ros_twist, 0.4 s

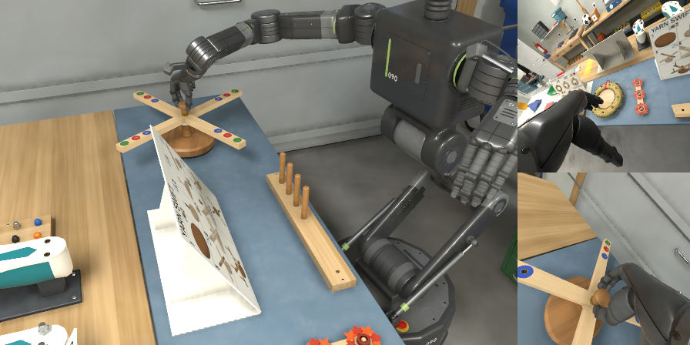R 548 -447 151, 0 0 -100, 20 -98 0, 32, tips 15 22 124, 24 68 126, 6 70 125, -10 42 56, -22 41 51. L 362 464 384, 0 0 -100, -96 -29 0, 96, tips 15 12 123, 21 -106 124, 4 -106 125, -13 -107 122, -28 -104 102. Base. Camera 990 865 852, -39 -72 -58, -88 48 0

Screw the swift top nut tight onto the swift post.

right_twist: {linear: {x: -0.002, y: 0.003, z: 0.003}, angular: {x: 0.01, y: 0.00, z: 2.05}}
right_gripper: {position: 0.039}
right_thumb: {thumb_x: 0.000, thumb_y: -0.007, thumb_z: 0.000}
right_index: {index_x: 0.000, index_y: 0.010, index_z: 0.000}
right_middle: {middle_x: 0.000, middle_y: 0.011, middle_z: 0.000}
right_ring: {ring_x: 0.000, ring_y: -0.003, ring_z: 0.003}
right_little: {little_x: 0.000, little_y: 0.000, little_z: 0.000}
left_twist: {linear: {x: -0.002, y: -0.002, z: 0.001}, angular: {x: 0.00, y: 0.00, z: 0.00}}
left_gripper: {position: 0.096}
left_thumb: {thumb_x: 0.000, thumb_y: 0.000, thumb_z: 0.000}
left_index: {index_x: 0.000, index_y: 0.000, index_z: 0.000}
left_middle: {middle_x: 0.000, middle_y: 0.000, middle_z: 0.000}
left_ring: {ring_x: 0.000, ring_y: 0.000, ring_z: 0.000}
left_little: {little_x: 0.000, little_y: 0.000, little_z: 0.000}
cmd_vel: {linear: {x: 0.000, y: 0.000}, angular: {z: 0.000}}
